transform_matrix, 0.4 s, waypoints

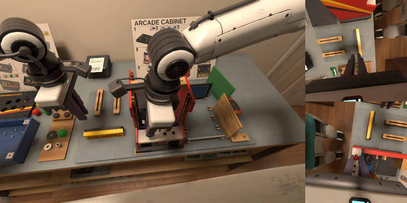R 321 -26 161, 0 14 -99, 100 -3 0, 19. L 407 188 152, 0 0 -100, -100 3 0, 12. Base. Head -8 54. Camera 143 -10 547, 58 -8 -81, -14 -99 0
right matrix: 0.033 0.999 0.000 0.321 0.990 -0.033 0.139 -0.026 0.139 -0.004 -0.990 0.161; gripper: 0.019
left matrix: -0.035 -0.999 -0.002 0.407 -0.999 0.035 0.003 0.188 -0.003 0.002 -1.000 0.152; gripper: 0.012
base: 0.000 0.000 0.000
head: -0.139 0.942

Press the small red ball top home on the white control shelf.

right matrix: 0.032 0.999 0.001 0.322 0.990 -0.032 0.140 -0.028 0.140 -0.004 -0.990 0.156; gripper: 0.000
left matrix: -0.035 -0.999 -0.002 0.407 -0.999 0.035 0.003 0.188 -0.003 0.002 -1.000 0.153
